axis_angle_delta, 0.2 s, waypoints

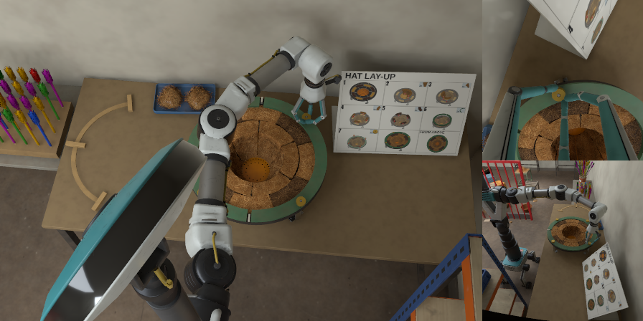R -136 -858 139, -1 0 -100, -5 100 1, 23, tips 0 -18 198, -7 15 193, -14 13 199. Base. Camera -141 179 1748, 11 -46 -88, -98 -18 -2

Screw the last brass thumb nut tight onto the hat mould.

position: 0.4 -0.2 0.0; rotation: -0.90 -0.24 0.37 0.4; gripper: 0.7; thumb: 0.0 0.6 -0.2; index: 0.3 -0.3 0.1; middle: 0.6 -0.7 -0.3
base: 0.0 0.0 0.0
